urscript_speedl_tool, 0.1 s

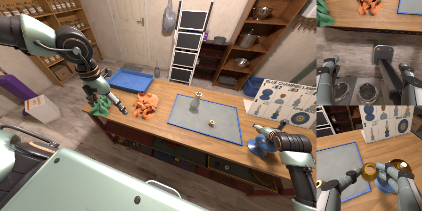R 592 538 286, 46 66 59, 80 -3 -59, 33, tips 0 -25 145, 12 22 147, -12 26 147. L -206 333 280, 0 100 0, 94 0 -33, 126, tips 0 75 145, 12 -74 147, -12 -74 147. Base. Camera 738, 0 76 65, 100 0 0

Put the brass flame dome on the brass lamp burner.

speedl(in_tool([0.070, 0.173, -0.099, -0.17, -0.12, -0.02]), a=5) # right
rq_move(219) # right
set_thumb([0.000, 0.000, 0.000]) # right
set_index([0.000, 0.000, 0.000]) # right
set_middle([0.000, 0.000, 0.000]) # right
speedl(in_tool([0.000, 0.000, 0.000, 0.00, 0.00, 0.00]), a=5) # left
rq_move(0) # left
set_thumb([0.000, 0.000, 0.000]) # left
set_index([0.000, 0.000, 0.000]) # left
set_middle([0.000, 0.000, 0.000]) # left
set_base([0.000, 0.000, 0.00])
